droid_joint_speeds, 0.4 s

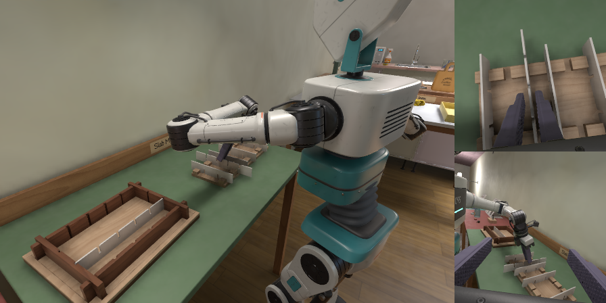R joints -18 55 44 123 -36 75 -55, 325 -237 325, 23 97 -7, 97 -23 3, 128. L joints 76 42 -83 123 -124 98 99, 455 177 66, 38 15 -91, 35 -94 0, 19. Torso joints 379. Base. Camera -266 721 538, 70 -56 -44, -61 -79 2

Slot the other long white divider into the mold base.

[0.00, 0.00, 0.00, 0.00, 0.00, 0.00, 0.00, 0.00, -0.10, -0.01, -0.08, -0.03, -0.14, -0.09, 0.00, 1.00, 0.000, 0.000, 0.000, 0.000]
